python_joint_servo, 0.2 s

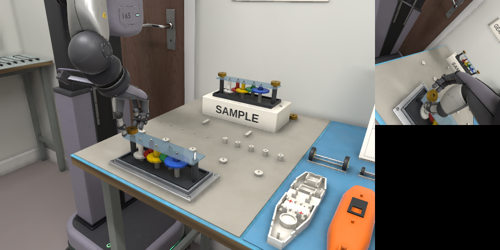R joints 128 19 -22 105 -135 54 17, 372 -252 80, 0 0 -100, -10 99 0, 31, tips 13 17 104, 20 60 105, 5 61 105, -8 34 55. Torso joints 791. Base. Camera 822 -649 342, -55 73 -40, 80 60 0
arm.servo_j([2.232, 0.339, -0.376, 1.835, -2.356, 0.947, 0.294])
arm.gripper.move(0.031)
arm.move_thumb(0.013, 0.017, 0.104)
arm.move_index(0.020, 0.060, 0.105)
arm.move_middle(0.005, 0.061, 0.105)
arm.move_ring(-0.008, 0.034, 0.055)
torso.move(0.791)
base.move(0.000, 0.000, 0.000)

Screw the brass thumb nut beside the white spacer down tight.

arm.servo_j([2.231, 0.338, -0.375, 1.835, -2.355, 0.946, 0.293])
arm.gripper.move(0.022)
arm.move_thumb(0.013, 0.022, 0.104)
arm.move_index(0.020, 0.056, 0.105)
arm.move_middle(0.005, 0.056, 0.105)
